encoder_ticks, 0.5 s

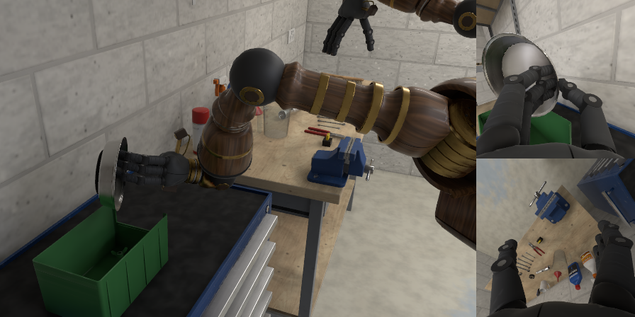R joints 112 -22 4 9 -114 -66, 666 25 389, 0 0 -100, 0 100 0, 126, tips 0 -75 145, 23 74 147, 0 74 147, -23 74 147. L joints -55 124 97 -157 108 47, 455 753 226, 5 96 28, 99 0 -16, 0, tips 0 10 145, 23 -12 146, 0 -5 147, -23 -8 145. Torso joints 806. Camera -405 861 639, 82 -37 -43, -40 -92 2
3318,1799,2098,2146,747,1299,126,0,-75,145,23,74,147,0,74,147,-23,74,147,1422,3454,3147,257,3273,2584,0,0,10,145,23,-12,146,0,-5,147,-23,-8,145,806

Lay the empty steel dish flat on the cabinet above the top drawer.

3310,1798,2113,2144,740,1300,126,0,-75,145,23,74,147,0,74,147,-23,74,147,1545,3458,3344,272,3203,2466,0,0,-10,135,23,1,140,0,10,139,-23,-5,144,806
